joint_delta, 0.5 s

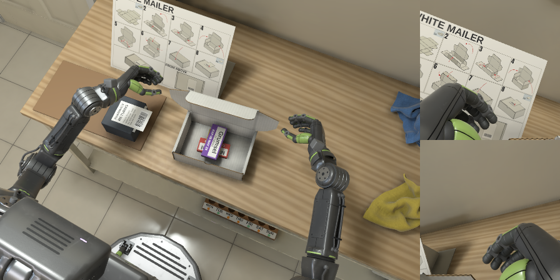R joints 62 52 -56 74 107 -40 29, 644 -244 1005, 11 83 -54, 99 -14 -1, 26, tips 15 26 124, 21 67 126, 4 67 125, -12 68 122, -28 70 109. L joints 27 28 -12 114 34 -65 74, 575 162 1008, 40 -75 -54, -89 -46 -1, 27, tips 15 -26 124, 21 -68 125, 4 -68 126, -13 -68 122, -28 -70 109. Torso joints 409. Base. Camera 126 -263 2058, 32 18 -93, 48 -88 0

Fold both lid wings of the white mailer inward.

R509471506458509480470501t500500500i500500500m500500500r499500500l501499500 L500496498501490497505499t500501500i500500500l501500500 B500500500
